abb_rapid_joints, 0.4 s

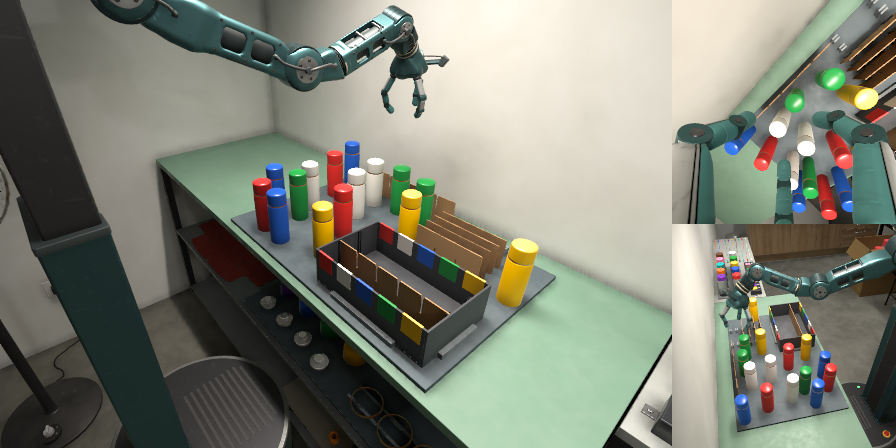R joints 12 59 55 20 -68 155, 738 -88 354, 17 4 -98, -96 -23 -17, 76, tips 0 -46 152, 40 23 152, -40 23 152. Torso joints 767. Base. Camera -131 -784 632, 56 65 -52, 76 -65 0
MoveAbsJ [11.6,58.7,55.3,20.5,-68.1,155.2], vmax, fine, tool0;
g_MoveTo 75.6;
Set_thumb [0.0,-46.1,152.4];
Set_index [39.6,22.8,152.3];
Set_middle [-40.3,23.3,152.2];
Set_torso [766.9];
Set_base [0.0,0.0,0.0];

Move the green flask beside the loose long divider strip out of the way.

MoveAbsJ [11.6,58.5,55.4,20.5,-68.0,155.1], vmax, fine, tool0;
g_MoveTo 76.0;
Set_thumb [0.0,-46.2,152.4];
Set_index [39.8,23.1,152.3];
Set_middle [-40.5,23.5,152.2];
Set_torso [723.9];
